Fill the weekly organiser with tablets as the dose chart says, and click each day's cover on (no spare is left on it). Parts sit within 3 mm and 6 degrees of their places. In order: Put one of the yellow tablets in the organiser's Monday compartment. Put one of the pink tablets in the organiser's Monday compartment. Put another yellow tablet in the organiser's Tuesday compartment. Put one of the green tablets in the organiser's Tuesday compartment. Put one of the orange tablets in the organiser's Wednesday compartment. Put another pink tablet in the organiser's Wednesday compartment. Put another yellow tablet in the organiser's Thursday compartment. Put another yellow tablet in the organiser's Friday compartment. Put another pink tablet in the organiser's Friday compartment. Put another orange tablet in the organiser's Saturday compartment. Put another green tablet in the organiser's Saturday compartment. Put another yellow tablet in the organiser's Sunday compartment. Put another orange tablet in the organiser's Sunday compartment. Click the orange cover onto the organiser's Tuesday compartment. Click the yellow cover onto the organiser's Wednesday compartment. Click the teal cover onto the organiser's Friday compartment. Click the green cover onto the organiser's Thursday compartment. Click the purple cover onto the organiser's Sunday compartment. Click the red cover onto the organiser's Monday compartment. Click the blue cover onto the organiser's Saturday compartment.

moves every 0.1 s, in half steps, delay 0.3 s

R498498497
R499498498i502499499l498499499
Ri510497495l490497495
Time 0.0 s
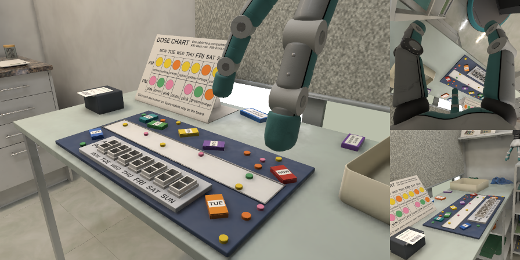C524 R528518305500600500448500586158t500410647i585472647m553573647r447573647l415472647e451393280

Ri519494489l481494489
Ri518494489l482494489
Ri516495489l484495489
Ri512496491l488496491
hold
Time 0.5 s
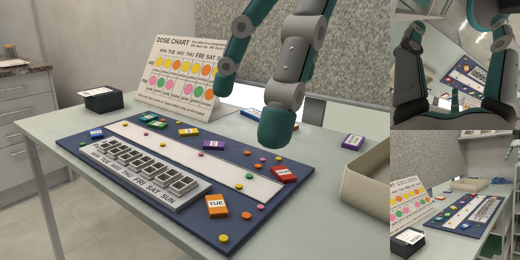C524 R528518305500600500448500586158t500410647i601467638m553573647r447573647l399467638e451394280

hold
R497502499
R493514504t500504500m498497500r502497500
R487530513t500507500m496494500r504494500
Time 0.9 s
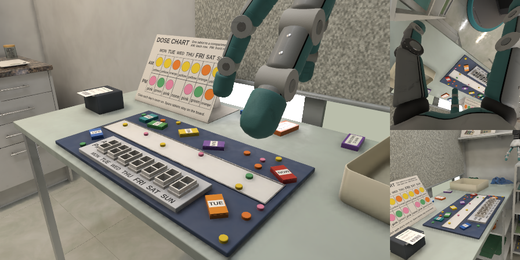C524 R528518305500600500448500586158t500410647i613463629m553573647r447573647l387463629e451394280

R479552522t500510500m494492500r506492500
R472572531t500510500m494492500r506492500
R471580537t500509500m494492500r506492500
R469584538t500507500m494491500r506491500
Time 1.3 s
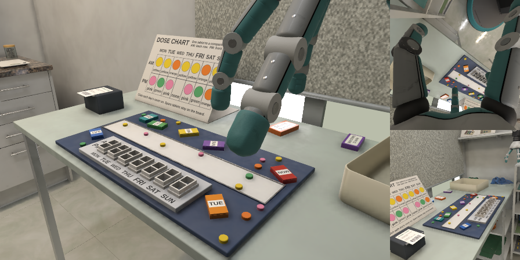C524 R525525308500600500448500586149t500417647i613463629m549567647r451567647l387463629e454395282

R466584537t500505500m494491500r506491500
R466582537t500505500m494491500r506491500
R470578535t500506500m494491500r507491500
R472572531t500507500m493491500r507491500
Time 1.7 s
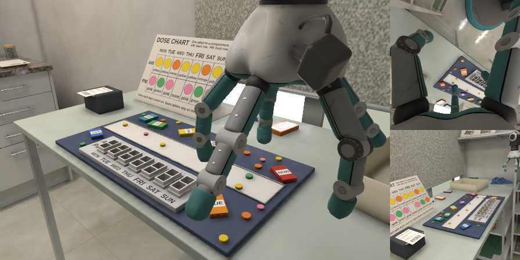C524 R519544317500600499448500586125t500428647i613463629m541556647r459556647l387463629e462401290

R479552522t500508500m493491500r507491500
R487532513t500508500m493491500r507491500
R493514504t500508500m493491500r507491500
Rt500508500m493491497r507491497
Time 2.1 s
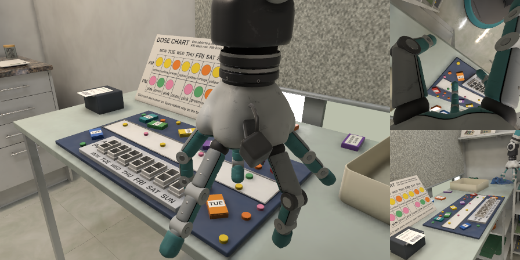C524 R513559324500600499448500586102t500436647i613463629m533546647r467546647l387463629e470408299

R499498498t500509500m493490493r507490493
Rt500510499m493490489r507490489
Rt500510499m494491488r506491488
Rt500511495m494492492r505492492
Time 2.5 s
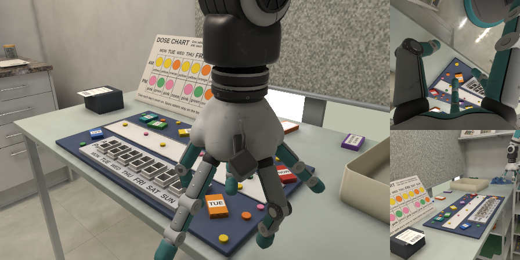C524 R512561325500600500448500586076t500446647i613463629m525534644r475534644l387463629e471409300

R500498496t500511492m497497496r502497496
R499496494t500511489m498497499r502497499
Rt500510491r501499500
Rt500506496m499498499r501499499
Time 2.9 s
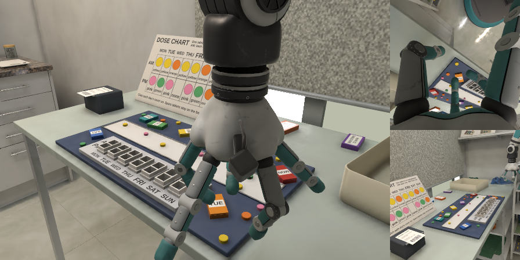C524 R513561325500600500448500586051t500460642i613463629m518524633r482524633l387463629e471409300

Rt500506499i498501502m495494496r505494496l502501502
Rt500498500i500501500m500500501r501500500l500501500
Rt500501498i500500499m501501501l500500499
Ri500500499m500500501r500500501l500500499 B501503502
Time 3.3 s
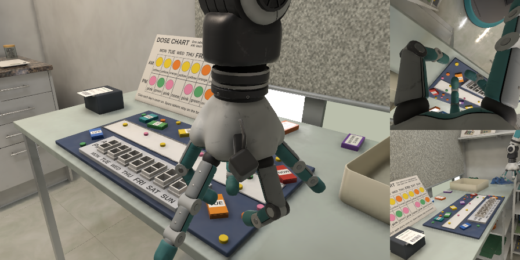C524 R512561325500600500448500586040t500470634i613463629m516522631r484522631l387463629e470409300

Rt500508495i495501504m496494496r504494497l505501504 B505512507
Rt500501500i501499499m501501501r499501501l499499499 B510525513
Ri501499500m502503501l499499500 B514538520
Ri503499498l497499498 B517547525
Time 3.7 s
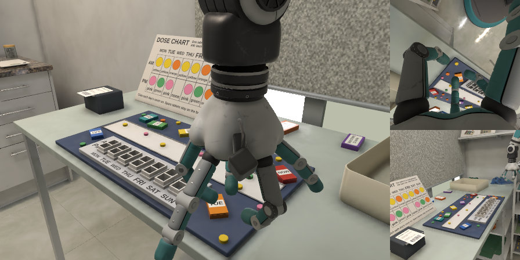C524 R512561327500600500448500585036t500472632i611464630m515520631r485521631l389464630e470409302

B519553528
B520556530
B520555530
B518550528
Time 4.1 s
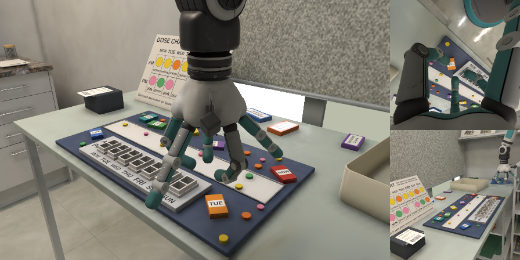C524 R502561356500600500441500581041t500471633i613463629m517523632r484523633l387463629e462409327

B515543524
B512533518
B508520511
hold
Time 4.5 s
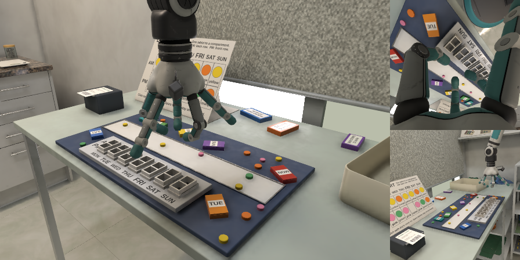C524 R489561387500600499435500576041t500471633i613463629m517523632r484523633l387463629e452409354

hold
hold
hold
hold
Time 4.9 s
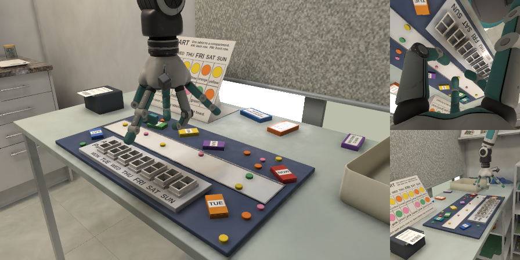C524 R486561393500600500433500575041t500471633i613463629m517523632r484523633l387463629e449409360

hold
hold
hold
R497506514500494500500
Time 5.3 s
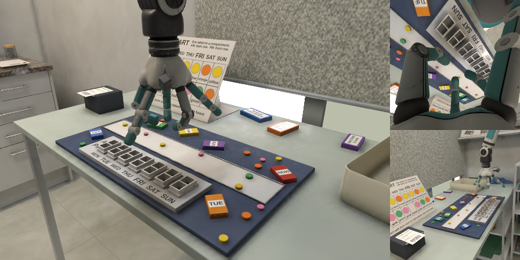C524 R486561394500600500433500575041t500471633i613463629m517523632r484523633l387463629e449409361

R491516533500486500500
R487526556500470500500
R485534572502452499500
R481540584502440499500
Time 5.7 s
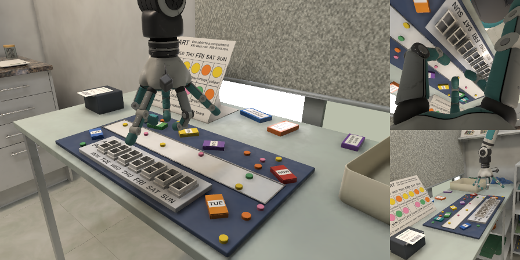C524 R485563397500600499430500571041t500471633i613463629m517523632r484523633l387463629e449411364

R479542587500434500500
R478542589502434499500
R479544587502438499500
R483548575502450499500
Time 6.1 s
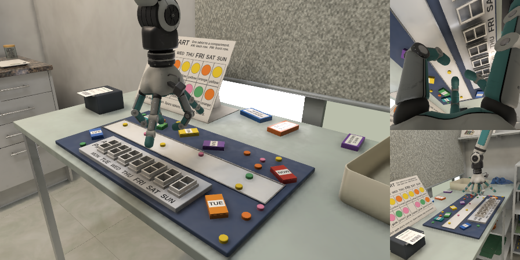C524 R481572416500600499406500535041t500471633i613463629m517523632r484523633l387463629e449420376

R487552561503466501500
R492548535503482501500
R498536511
R500518500
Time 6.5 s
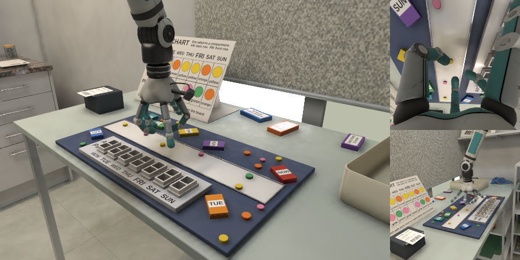C524 R477583433500600499400500497041t500471633i613463629m517523632r484523633l387463629e448433388

hold
hold
hold
hold
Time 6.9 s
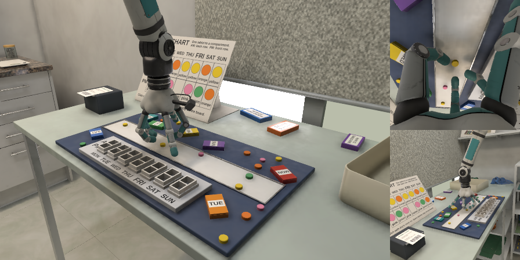C524 R477588435500600500400500495041t500471633i613463629m517523632r484523633l387463629e449438390

R500516496t500504500m498497500r502497500
R500534496t500506500m497496500r503496500
R500532496r503495500
R500518496t500505500m497496500r503495500
R499508496t500504500m497496500r503495500
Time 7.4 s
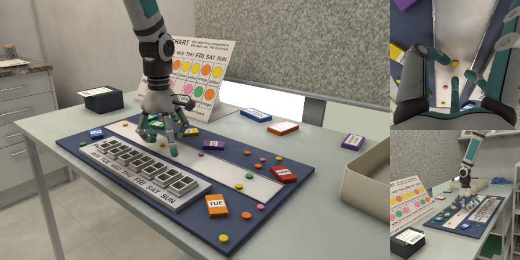C524 R477591435500600500400500495038t500473633i613463629m516522632r484522633l387463629e450441391

R498506494t500504500
Rt500503501m498497501r503497501
Rt500503501m498497501r503497501
Rt500503501m498497501r503497501
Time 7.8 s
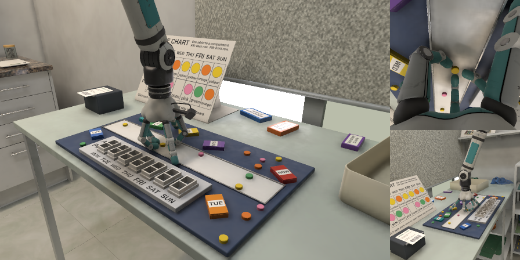C524 R477594435500600500400500495025t500480632i613463629m512517632r488516632l387463629e450442392

Rt500504501m498497501r502497501
Rt500504501m498497501r502497501
Rt500499501m498497501r499501501
Rt500500499m500500499r500499500
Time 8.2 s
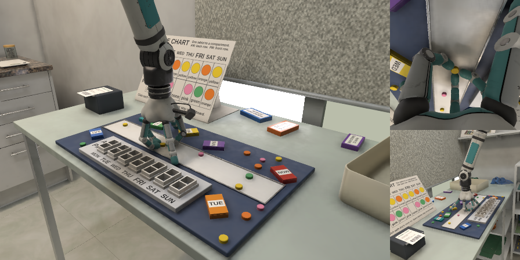C524 R477594435500600500400500495015t500484632i613463629m510513632r492512632l387463629e450442392

Rt500502498i497501502m499499498r501498498l503501502
Rt500502499i495502505m500500499r501499499l505502505
R500496496i494502505l506502505
R499484496i494502505l506502505
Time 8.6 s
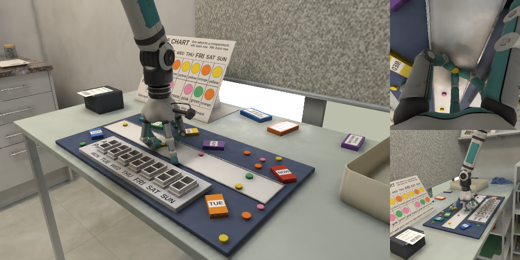C524 R477594435500600500400500495012t500485632i613463629m508512631r492511632l387463629e450443392

R499468496i494502505l506502505
R493452494i494502504l506502504
R472438489500504500500
R445436484500510500500
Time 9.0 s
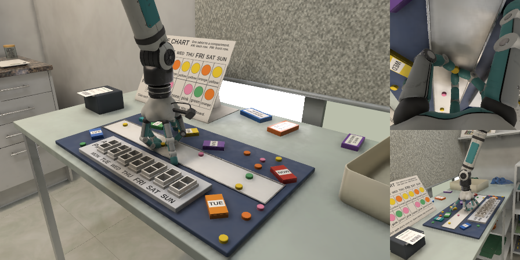C524 R477592435500600500400500495013t500486632i606466635m509512631r492511632l394466635e449440391

R419458479500514500500i496501502l503501502
R403484475500518500500
R399498472498518501500
R409504475499514503500
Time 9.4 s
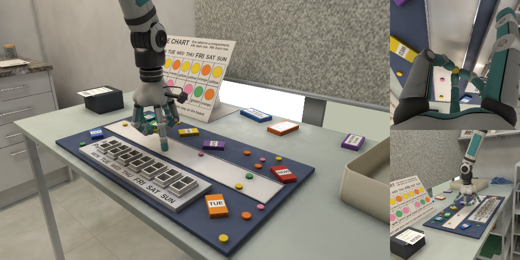C524 R468580432501600501400501500013t500486632i601467639m509512631r492511632l400467639e442427388

R437512481501508502500
R465516487
R485512493
hold
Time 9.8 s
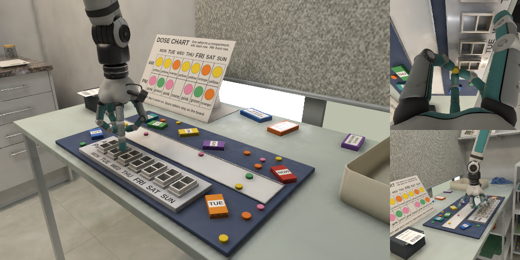C524 R448580427500600500401500512013t500486632i598468640m509512631r492511632l402468640e432424389

hold
hold
hold
R501512497
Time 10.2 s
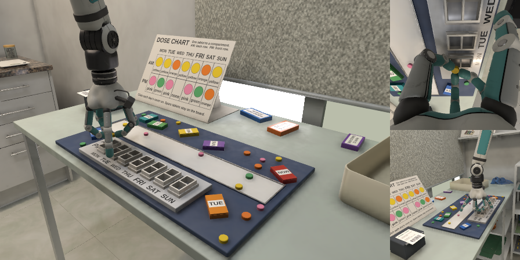C524 R445582427500600500401500512013t500486632i598468640m509512631r492511632l402468640e431425390

R503524497
R503518497
hold
hold
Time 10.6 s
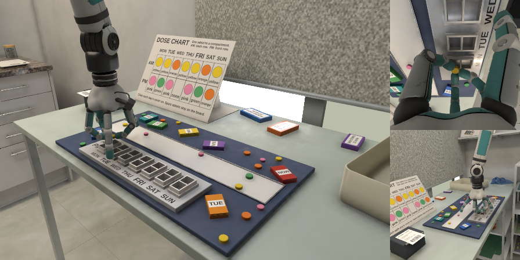C524 R445585426500600500401500512013t500486632i598468640m509512631r492511632l402468640e432427392

hold
hold
R499498496m500499500
R499500496t500501500m500499500r500499500
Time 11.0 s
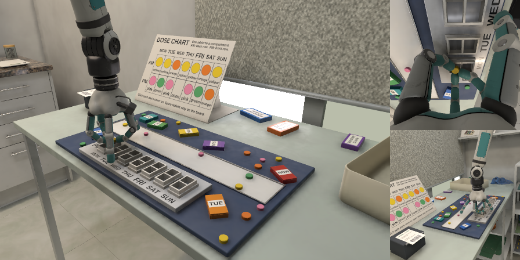C524 R445586426500600500401500512013t500486632i598468640m509512631r492511632l402468640e432428392

Rt500499500m500501500r500501500
Rm500501500r499501500
Rt500499500m501501500
Rt500499500m501501500r499501500
